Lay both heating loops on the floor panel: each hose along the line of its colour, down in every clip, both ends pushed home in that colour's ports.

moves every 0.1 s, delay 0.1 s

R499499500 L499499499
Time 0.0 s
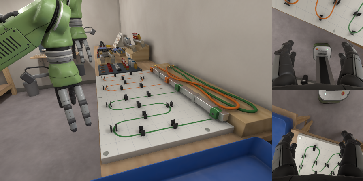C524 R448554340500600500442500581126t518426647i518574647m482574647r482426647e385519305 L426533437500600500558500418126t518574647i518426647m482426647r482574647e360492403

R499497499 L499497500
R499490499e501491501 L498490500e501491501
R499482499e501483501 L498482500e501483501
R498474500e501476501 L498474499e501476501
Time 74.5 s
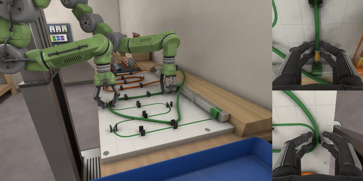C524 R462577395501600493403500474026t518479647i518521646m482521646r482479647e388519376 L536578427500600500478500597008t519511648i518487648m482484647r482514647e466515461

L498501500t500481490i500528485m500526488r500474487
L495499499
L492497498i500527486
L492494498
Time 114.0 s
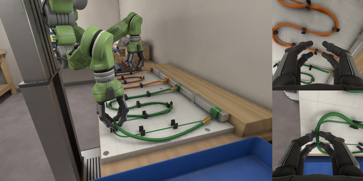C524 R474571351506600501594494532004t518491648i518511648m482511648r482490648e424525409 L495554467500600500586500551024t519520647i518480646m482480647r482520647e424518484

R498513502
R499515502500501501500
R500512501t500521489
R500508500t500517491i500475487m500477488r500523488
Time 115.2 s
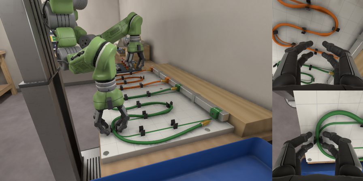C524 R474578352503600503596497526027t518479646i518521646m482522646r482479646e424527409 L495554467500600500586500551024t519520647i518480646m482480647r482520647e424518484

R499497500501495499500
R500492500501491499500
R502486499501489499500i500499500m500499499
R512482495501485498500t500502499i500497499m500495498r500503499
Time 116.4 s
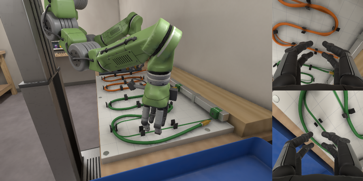C524 R512569342497600507533494594022t518481646i518519646m482519646r482481646e450521383 L495554466500600500586500551024t519520647i518480646m482480647r482520647e424518484

R561499522496461496500i500501501
R560499523497462496500
R558499521498464497500
R547500517499470497500
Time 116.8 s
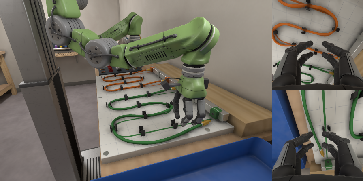C524 R541568350498600500472499596024t518480646i518520647m482520647r482480646e471517379 L495554467500600500586500551024t519520647i518480646m482480647r482520647e424518484

R533499512500479498500
R516499507500489498500
hold
hold
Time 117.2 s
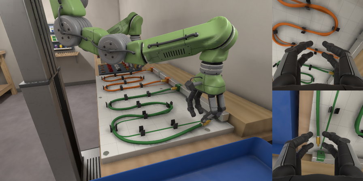C524 R550569353500600500453500588024t518480646i518520647m482520647r482480646e478515378 L495555467500600500586500551024t519520647i518480646m482480647r482520647e424518484

R498499501
R499500501500500500500
R500504501
R499510501500501500500
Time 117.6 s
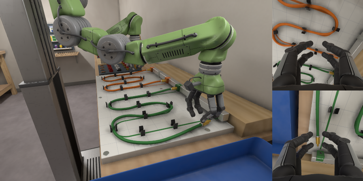C524 R550569353500600500453500588024t518480646i518520647m482520647r482480646e478515378 L495554467500600500586500551024t519520647i518480646m482480647r482520647e424518484

R498516501500502500500
R498520501500502500500t500501500i500498500m500499500r500501500e498504501
R499517501t500505500i500494500m500495500r500505500
R498512501
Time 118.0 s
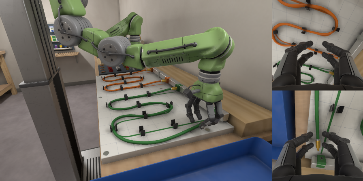C524 R550576354499600500455499589023t518481646i518519647m482520647r482480646e478517378 L495554467500600500586500551024t519520647i518480646m482480647r482520647e424518484

R498506501t500505500i500494500m500495500r500505500
Rt500505500i500494500m500495500r500505500
Rt500505500m500495500r500505500
Rt500505500i500494500m500499500r500500499
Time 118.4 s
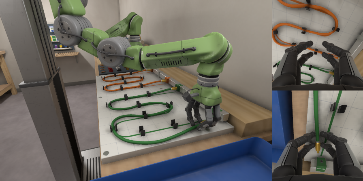C524 R550578354500600500455500589009t518488647i518513647m482515647r482485647e477517379 L495554467500600500586500551024t519520647i518480646m482480647r482520647e424518484

R499502500t500505500i500493500
Rt500506499i500493499r500500499
Rt500506497i500491496m500492497r500507498
Rt500513494i500482491m500482493r500517494
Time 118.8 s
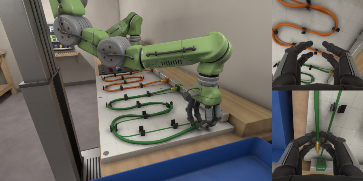C524 R550578354500600500455499589008t518489648i518513648m482514647r482485646e478517378 L494554467500600500586500551024t519520647i518480646m482480647r482520647e424518484

Rt500518491i500473486m500474488r500525489
Rt500519491i500472486m500474487r500525488
R499501500
R497491500498501502500
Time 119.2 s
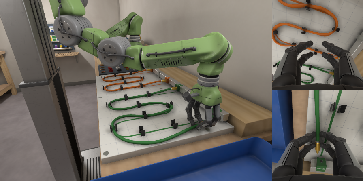C524 R550578354500600500455499589007t518490647i518513647m482513646r482487646e478517378 L495554467500600500586500551024t519520647i518480646m482480647r482520647e424518484

R496476501496503506500
R495465503496504508500
R493462506496504509500
R490468517496504508500
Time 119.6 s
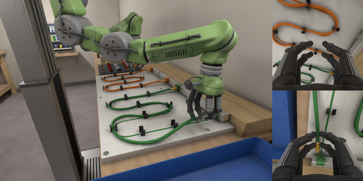C524 R548567355489599496459500591007t518490647i518513647m482513647r482487646e481511379 L495555467500600500586500551024t519520647i518480646m482480647r482520647e424518484

R488476530497504506500
R487486535498504505500
R489492531499503503500
R496502520502503498500
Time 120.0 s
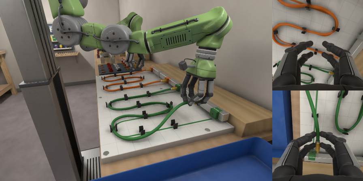C524 R544560367483598493464500593007t518490647i518513647m482513647r482487646e479507385 L495554467500600500586500551024t519520647i518480646m482480647r482520647e424518484

R503513506505502491500
R507521497505502487500
R508523493505502488500
R508521490503502492500
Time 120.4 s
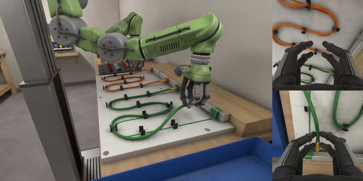C524 R546566368495600498466500594007t518490647i518513647m482513647r482487646e475514385 L495554467500600500586500551024t519520647i518480646m482480647r482520647e424518484

R507517486501502496500
R506513485500502498500
R505509487500502499500
R502505492500502500500
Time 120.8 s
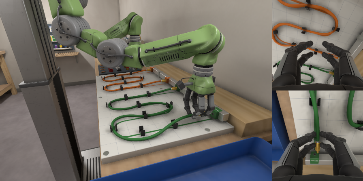C524 R550574362500600500470500595007t518490647i518513647m482513647r482487646e476519382 L495554467500600500586500551024t519520647i518480646m482480647r482520647e424518484

hold
hold
R499498500
hold
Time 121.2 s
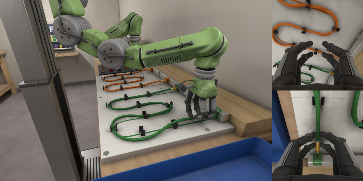C524 R550575361500600500471499596007t518490647i518513647m482513647r482487646e476519381 L495554467500600500586500551024t519520647i518480646m482480647r482520647e424518484

hold
R501499501
R503498502t500529482i500457471m500460473r500539475
R505498503t500541467i500445447m500447451r500552453
R506498503t500543463i500443441m500445444r500554447
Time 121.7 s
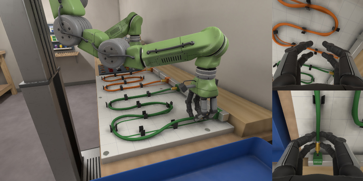C524 R551574361500600500470500596007t518490647i518513647m482512646r482487646e477518381 L495554467500600500586500551024t519520647i518480646m482480647r482520647e424518484

R507499504
R508499504
R508499504m500445445
R510498504
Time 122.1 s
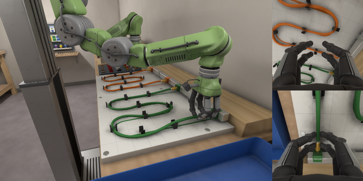C524 R554574362499600500471500596006t518491646i518512647m482512646r482488645e480517381 L495554467500600500586500551024t519520647i518480646m482480647r482520647e424518484

R512497504
R512498504
R513497504
R513497504
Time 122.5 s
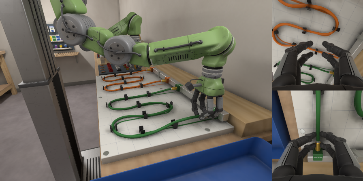C524 R557574362499600500471499596006t518491645i518512647m482512646r482489645e484516381 L494554466500600500586499551024t519520647i518480646m482480647r482520647e424518484

R507499503
R503498502t500542465i500443443m500445446r500553449
R500498501t500533477i500452461m500454464r500544466
R498499500t500510494i500480489m500481490r500517491
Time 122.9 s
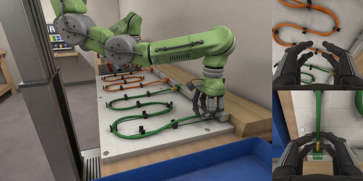C524 R557574363499600500471499596006t518490645i518512647m482512646r482489645e483516381 L494554466500600500586500551024t519520647i518480646m482480647r482520647e424518484

Rt500491500i500505499m500506500r500494501
Rt500489501i500510500m500509501r500490502
Rt500488502i500511501m500510501r500490502
Rt500494501i500508501r500492501
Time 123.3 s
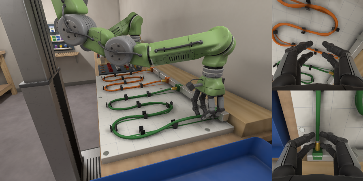C524 R558574363500600500470500596015t518484645i518515646m482516646r482484646e483517381 L495555467500600500586500551024t519520647i518480646m482480647r482520647e424518484

Rt500499500i500502500m500502500r500498500
hold
R497498500r500502500
R497498500
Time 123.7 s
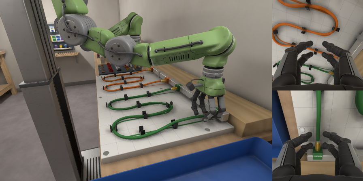C524 R557574363500600500470500596027t518478646i518522646m482522647r482478647e483517381 L495554467500600500586500551024t519520647i518480646m482480647r482520647e424518484

R498498500
hold
hold
R499496500r500499500
R497491500
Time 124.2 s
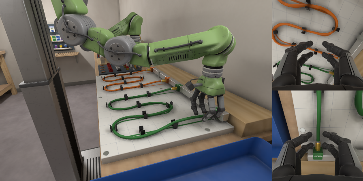C524 R557574362500600500470500596027t518479646i518522646m482522646r482479647e482517381 L495554467500600500586500551024t519520647i518480646m482480647r482520647e424518484

R492485498
R485482496t500502500i500498500m500498500r500502500
R470485489t500510497i500486495m500486495r500515495
R455492483500499500500t500501500i500498500m500498500r500502500
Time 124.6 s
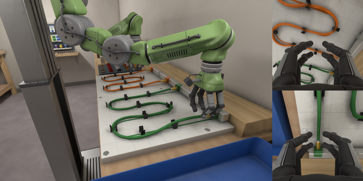C524 R553568361500600500470500596025t518480646i518520646m482520646r482479647e477516381 L495555467500600500586500551024t519520647i518480646m482480647r482520647e424518484

R443498479500499501500t500511496i500484494m500484494r500516494
R438500477501499502500t500496501i500505502m500505502r500494502
R436501476503499502500t500497502
R437502476506499501500
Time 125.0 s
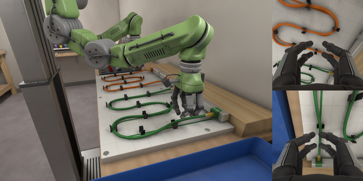C524 R533567353500600501469499595007t518487644i518510643m482510643r482490643e463519382 L495554467500600500586500551024t519520647i518480646m482480647r482520647e424518484

R438503476508499501500t500498501e466495504
R443503478509499502500i500502501m500502501
R456502483
R471502490
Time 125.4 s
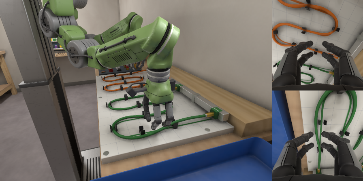C524 R505568344500599513468488594021t518481647i518519646m482519646r482481646e446518385 L495554467500600500586500551024t519520647i518480646m482480647r482520647e424518484

R485500495
hold
hold
hold
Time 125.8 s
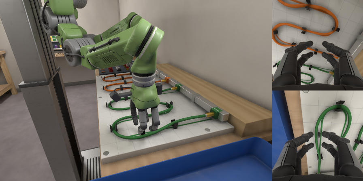C524 R500568342499599513468487594022t518481647i518519647m482519647r482481646e445517386 L495554467500600500586500551024t519520647i518480646m482480647r482520647e424518484

hold
hold
R500500501
hold
hold
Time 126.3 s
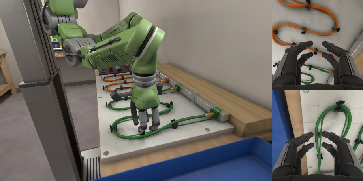C524 R500569342498599513468488594022t518481647i518519647m482519647r482481646e445518386 L495554467500600500586500551024t519520647i518480646m482480647r482520647e424518484

hold
R499505501500502500500
R498512501500504500500
R498519501500504500500
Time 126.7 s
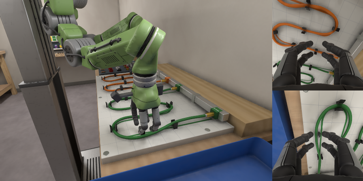C524 R500570342498599513470487594022t518481647i518519647m482519647r482481646e445519386 L495554467500600500586500551024t519520647i518480646m482480647r482520647e424518484

R499520500500503500500t500503500i500497500m500497500r500502500
R499516500499502500500t500505500i500495500m500495500r500504500
R498511500i500495500m500495500r500504500
Rt500505500i500495500m500495500r500504500
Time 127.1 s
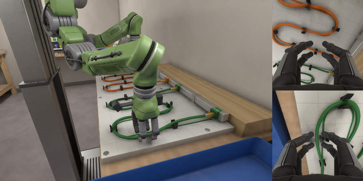C524 R500578342499599512474488596015t518485646i518516647m482516647r482483646e444522386 L495554467500600500586500551024t519520647i518480646m482480647r482520647e424518484

R498503502t500504501i500495500m500495500r500504501
Ri500495500m500495500r500504501
Rt500504501i500495500m500494500r500505500
Rt500505500i500493499m500494499r500506499
